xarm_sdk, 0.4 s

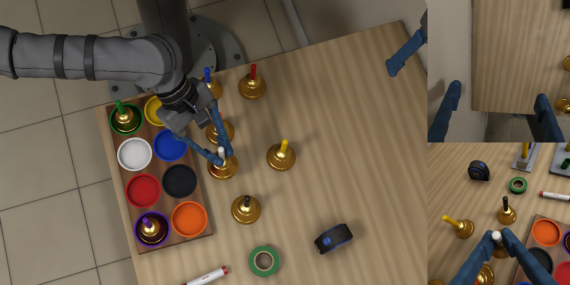R 655 -44 139, 54 27 -79, 45 -89 0, 10. L 652 368 242, 0 0 -100, -16 -99 0, 124. Camera 976 -143 1199, -31 8 -95, 35 94 -3
right.set_servo_cartesian([655.3, -44.1, 139.0, 179.8, -37.4, 26.6])
right.set_gripper_position(71)
left.set_servo_cartesian([652.3, 368.0, 242.3, -179.9, -0.2, -9.1])
left.set_gripper_position(850)

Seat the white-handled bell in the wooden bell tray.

right.set_servo_cartesian([593.5, -140.8, 127.9, 180.0, -36.9, 26.0])
right.set_gripper_position(0)
left.set_servo_cartesian([652.2, 368.0, 242.4, -179.8, -0.2, -9.1])
